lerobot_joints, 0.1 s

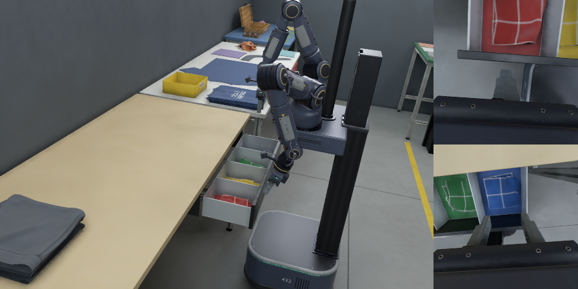R joints -47 44 -42 134 29 17 -16, 310 -147 896, 0 0 -100, 0 -100 0, 51. L joints 64 51 -27 129 -61 -42 -19, 145 428 754, 34 0 -94, 0 -100 0, 0. Torso joints 580. Base. Camera -33 1925 1633, 24 -88 -42, -95 -30 8
{"right_j1.pos": -46.7, "right_j2.pos": 44.1, "right_j3.pos": -41.9, "right_j4.pos": 133.9, "right_j5.pos": 29.0, "right_j6.pos": 17.2, "right_j7.pos": -15.6, "right_grip.pos": 46, "left_j1.pos": 63.9, "left_j2.pos": 51.2, "left_j3.pos": -27.4, "left_j4.pos": 129.0, "left_j5.pos": -61.1, "left_j6.pos": -42.5, "left_j7.pos": -18.8, "left_grip.pos": 0, "t1.pos": 579.7, "forward.pos": 0.0, "left.pos": 0.0, "turn_left.pos": 0.0}

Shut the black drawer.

{"right_j1.pos": -49.1, "right_j2.pos": 42.7, "right_j3.pos": -44.8, "right_j4.pos": 133.8, "right_j5.pos": 27.6, "right_j6.pos": 19.6, "right_j7.pos": -14.8, "right_grip.pos": 46, "left_j1.pos": 64.2, "left_j2.pos": 56.5, "left_j3.pos": -26.3, "left_j4.pos": 125.9, "left_j5.pos": -57.4, "left_j6.pos": -43.8, "left_j7.pos": -20.7, "left_grip.pos": 0, "t1.pos": 579.7, "forward.pos": 0.2, "left.pos": 0.0, "turn_left.pos": 0.0}
